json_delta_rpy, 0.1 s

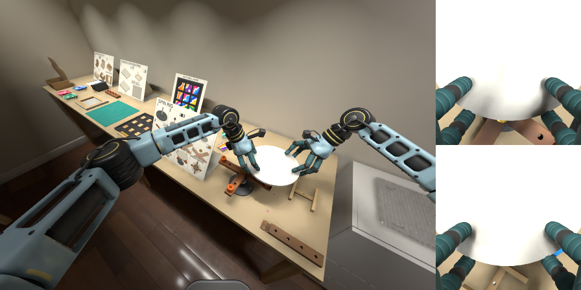R 499 -296 187, 3 50 -87, 100 -5 1, 71, tips 19 -43 131, 19 43 131, -19 43 131, -19 -43 131. L 508 -130 187, -3 -49 -87, -100 5 0, 70, tips 19 43 131, 19 -43 131, -19 -43 131, -19 43 131. Base. Head 0 43. Camera 138 -2 616, 73 0 -68, 0 -100 0

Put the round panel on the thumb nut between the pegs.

{"right": {"position": {"x": 2.2, "y": 6.9, "z": -1.0}, "rotation": {"roll": 0.3, "pitch": 0.1, "yaw": 0.5}}, "left": {"position": {"x": 0.3, "y": 7.1, "z": -0.3}, "rotation": {"roll": 0.3, "pitch": 0.1, "yaw": 0.6}, "grip": 0.63}}
